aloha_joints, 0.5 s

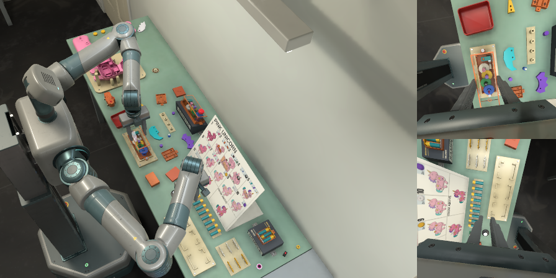R joints 102 78 -92 125 -83 96 -43, 440 -431 968, 0 0 -100, -100 0 0, 21. L joints 99 17 -99 132 93 -80 24, 384 18 907, 0 1 -100, 100 0 0, 58. Torso joints 650. Base. Camera 101 -1072 2421, 31 49 -81, 88 -48 4
[1.731, 0.302, -1.727, 2.301, 1.616, -1.391, 0.412, 0.45, 1.774, 1.367, -1.603, 2.187, -1.442, 1.682, -0.744, 0.17, 0.650, 0.000, 0.000, 0.000]

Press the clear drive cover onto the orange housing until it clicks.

[1.714, 0.300, -1.741, 2.304, 1.588, -1.384, 0.418, 0.38, 1.773, 1.369, -1.604, 2.187, -1.442, 1.681, -0.745, 0.17, 0.650, 0.000, 0.000, 0.000]
